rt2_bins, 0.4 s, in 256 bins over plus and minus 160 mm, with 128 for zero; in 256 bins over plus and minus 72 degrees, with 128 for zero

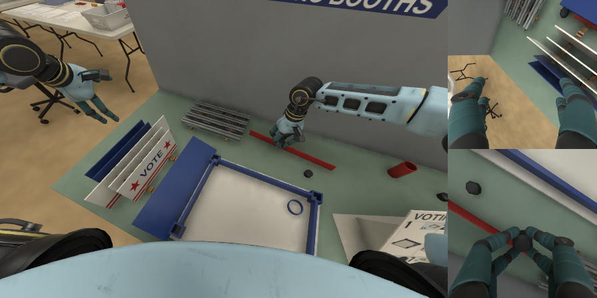R 493 -198 131, -3 0 -100, -16 99 0, 7, tips 19 -11 130, 19 12 130, -19 13 130, -19 -12 130. L 485 398 311, 51 8 -86, -82 -25 -51, 112, tips 19 66 131, 19 -66 131, -19 -66 131, -19 66 131. Base. Camera 124 6 609, 55 4 -83, 7 -100 0

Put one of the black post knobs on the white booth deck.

0 71 193 129 128 127 152 255 128 128 128 128 128 128 128 128 128 128 128 128 128 128 128 128 128 128 0 128 128 128 128 128 128 128 128 128 128 128 128 128 128 128
